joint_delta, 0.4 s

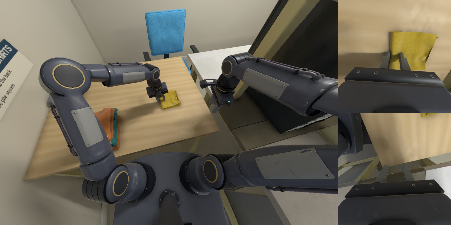R joints 1 -2 7 113 -20 73 -77, 336 -247 137, 0 0 -100, 100 1 0, 40. L joints -9 45 21 89 -30 55 52, 492 6 16, 3 -17 -99, 14 -97 17, 26. Torso joints 386. Base. Head -5 58. Camera 40 -6 586, 53 -5 -85, -9 -100 0

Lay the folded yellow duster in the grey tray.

R500499500500500501500500 L493508500496500493506489 B500500500
